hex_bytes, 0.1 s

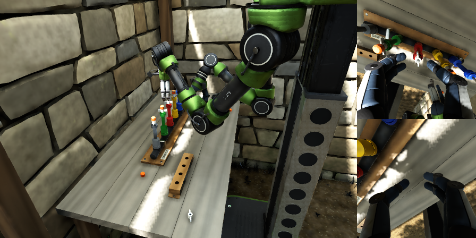R 89 554 1129, -1 100 0, 83 1 55, 30, tips 0 -24 145, 12 23 147, -12 23 147. L -79 456 1039, 0 100 -4, 3 4 100, 43, tips 0 30 146, 12 -29 147, -12 -29 147. Base. Camera 1476, -2 50 87, 100 5 0

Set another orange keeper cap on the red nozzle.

7F47D4805800800800C2C8008008008008008008008008008B47427A88007FC799A8E800800800800800800800800800800800800
